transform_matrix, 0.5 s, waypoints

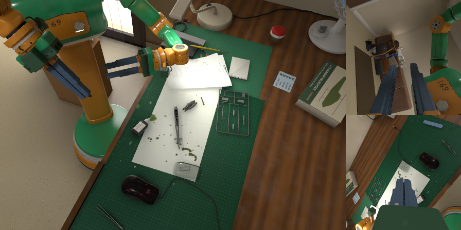R 459 -13 387, 48 42 -77, -17 -81 -55, 1. L 290 75 237, -9 -100 1, -22 3 98, 24. Camera 875 7 898, -47 23 -85, 41 91 2
right matrix: 0.858 -0.170 0.484 0.459 -0.399 -0.814 0.421 -0.013 0.323 -0.555 -0.767 0.387; gripper: 0.001
left matrix: 0.972 -0.216 -0.089 0.290 -0.085 0.028 -0.996 0.075 0.218 0.976 0.009 0.237; gripper: 0.024

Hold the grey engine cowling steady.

right matrix: 0.905 0.004 0.426 0.457 -0.196 -0.884 0.424 -0.002 0.379 -0.467 -0.799 0.379; gripper: 0.004
left matrix: 0.843 -0.517 -0.147 0.271 -0.256 -0.145 -0.956 0.126 0.473 0.844 -0.254 0.165
